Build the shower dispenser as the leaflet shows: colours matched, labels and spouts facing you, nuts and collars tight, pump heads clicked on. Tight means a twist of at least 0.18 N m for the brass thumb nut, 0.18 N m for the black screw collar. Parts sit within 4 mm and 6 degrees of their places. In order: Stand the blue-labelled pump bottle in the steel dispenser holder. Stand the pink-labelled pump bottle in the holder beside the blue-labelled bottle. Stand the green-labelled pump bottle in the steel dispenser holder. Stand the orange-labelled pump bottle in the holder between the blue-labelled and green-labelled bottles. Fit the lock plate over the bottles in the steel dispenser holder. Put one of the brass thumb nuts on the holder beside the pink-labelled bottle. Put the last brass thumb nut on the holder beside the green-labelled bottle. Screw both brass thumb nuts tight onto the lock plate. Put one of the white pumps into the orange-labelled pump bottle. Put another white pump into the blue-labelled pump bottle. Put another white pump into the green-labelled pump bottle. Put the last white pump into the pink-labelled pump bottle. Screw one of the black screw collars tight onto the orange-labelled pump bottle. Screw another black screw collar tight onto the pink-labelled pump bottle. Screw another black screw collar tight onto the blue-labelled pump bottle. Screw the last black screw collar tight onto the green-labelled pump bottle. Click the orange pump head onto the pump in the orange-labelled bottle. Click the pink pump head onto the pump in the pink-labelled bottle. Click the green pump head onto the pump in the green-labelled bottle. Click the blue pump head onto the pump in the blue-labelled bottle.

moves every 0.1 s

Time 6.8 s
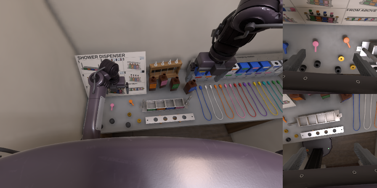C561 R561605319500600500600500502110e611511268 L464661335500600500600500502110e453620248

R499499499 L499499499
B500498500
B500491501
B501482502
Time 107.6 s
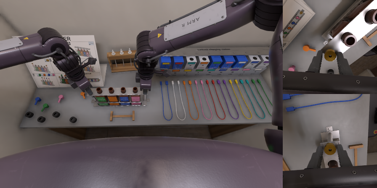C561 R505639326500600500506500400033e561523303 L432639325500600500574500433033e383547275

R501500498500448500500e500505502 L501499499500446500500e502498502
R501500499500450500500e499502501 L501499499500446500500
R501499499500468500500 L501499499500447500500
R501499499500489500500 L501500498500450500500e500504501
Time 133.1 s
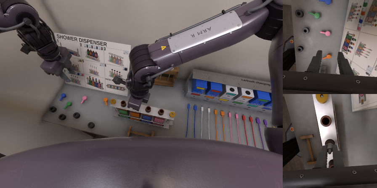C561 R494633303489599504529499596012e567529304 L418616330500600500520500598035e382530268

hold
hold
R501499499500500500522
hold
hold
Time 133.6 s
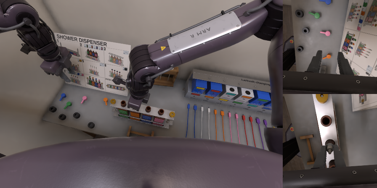C561 R494633303489599504529499596023e567529304 L418616330500600500520500598035e382530269

hold
hold
hold
R501498499
R502488499
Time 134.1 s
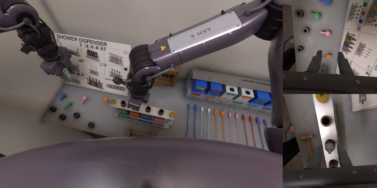C561 R493633303489599504529499596034e567529304 L418616330500600500520500598035e381530269

R503477501e506486495
R508471511e512481492
R515471522500503500500e519485491
R523483533499516500500e520494493
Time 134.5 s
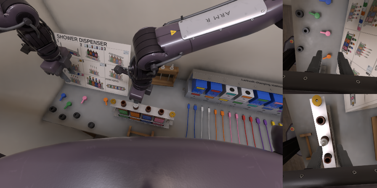C561 R497621308489599505531499595034e573522301 L418616331500600500520500598035e382530269

R528496541499529499500
R529501544499537499500
R529502543499540499500
R529502543500541499500e505508501
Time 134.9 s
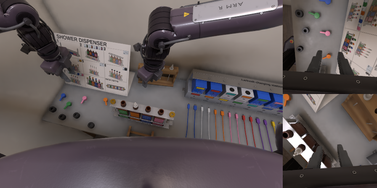C561 R509621327493600507575500566034e579525300 L418616330500600500520500598035e381530268

R528502543501541500500e502506501
R529502543502541500500
R529502543502538500500
R528502542502527501500
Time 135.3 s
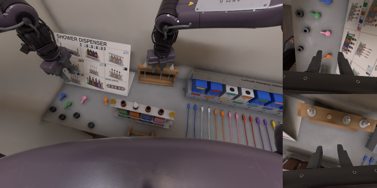C561 R521622348499599511600500510034e581528301 L418616330500600500520500598035e381530268

R526502538501515501500
R520503529501506500500
R513504518
R507502508
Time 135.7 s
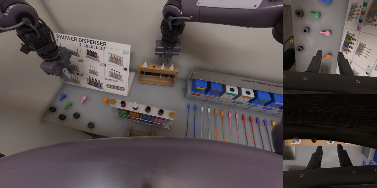C561 R530624361500599512600500496034e579531302 L418616330500600500520500598035e381530268

R502499502
hold
hold
hold
hold
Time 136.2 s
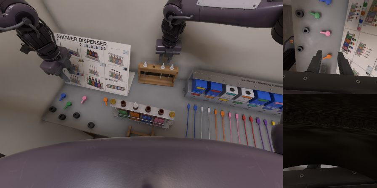C561 R530624362500599512600500496034e579531302 L418616330500600500520500598035e381530268

R501507499e493502503
R500515499
R501519499
R501520499
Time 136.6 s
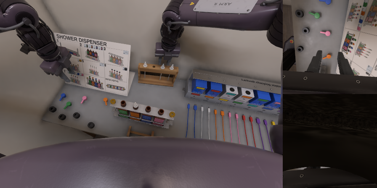C561 R530629362500599512600500496034e578534303 L418616330500600500520500598035e381530268

R501516499
R501510498
R501504498
hold
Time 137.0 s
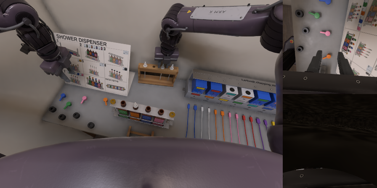C561 R530635362500599512600500496034e578537303 L418616330500600500520500598035e381530268

hold
hold
R502500499500500500496
hold
R501499499
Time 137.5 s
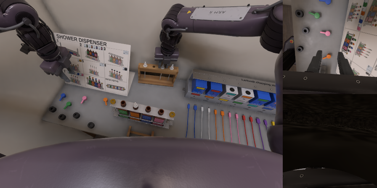C561 R530635362501599512600500496030e578537303 L418616330500600500520500598035e381530268

R501499499500500500496
hold
R501499498500500500496
hold
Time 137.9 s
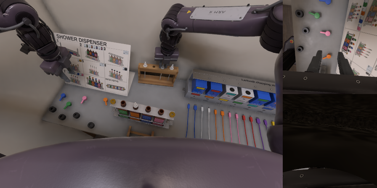C561 R530635362501599512600500496022e578537303 L418616330500600500520500598035e381530268

R501499499500500500496
hold
R501500499500500500496
hold
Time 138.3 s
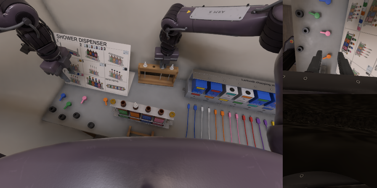C561 R530635362501599512600500496014e577537304 L418616330500600500520500598035e381530268

R501499498500500500496
R501499498
R501499499500500501497
hold
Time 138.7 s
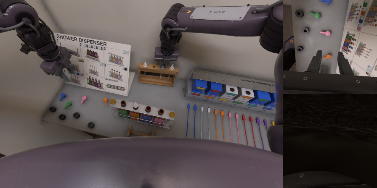C561 R530635362500599512600500496012e578537303 L418616330500600500520500598035e381530268

R501499499500500500497
R501494498
R501483498
R501470499
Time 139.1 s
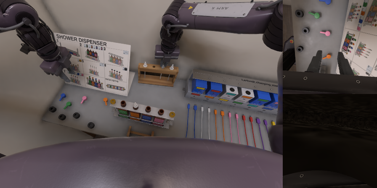C561 R530630362500599512600500496012e578535303 L418616330500600500520500598035e381530268

R501458499e500478495
R501453498e499475494
R501452498e497477494
R501458498500499500500
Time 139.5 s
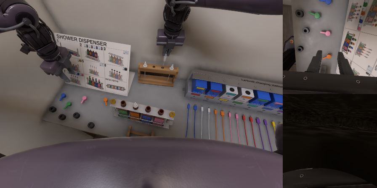C561 R530609362500599512600500496012e579525300 L418616330500600500520500598035e381530268

R500467498500496500500
R499477492499492500500e497487496
R495486483499488500500e500484493
R492492471499483499500e505485491
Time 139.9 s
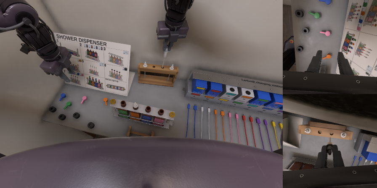C561 R528600357499599511599500512012e580517297 L418616330500600500520500598035e381530268

R488496460499478499500e510489491
R485498453499474500500e512493491
R484500451499473500500e511495492
R485501452499473500500e509496493
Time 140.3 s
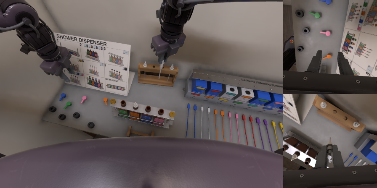C561 R521600337496599509587499549012e585513292 L418616330500600500520500598035e381530268

R484500452499472501500e507495494
R484500451499472501500e505496495
R484500451500472501500e503496496
R484501452500473501500e500497498
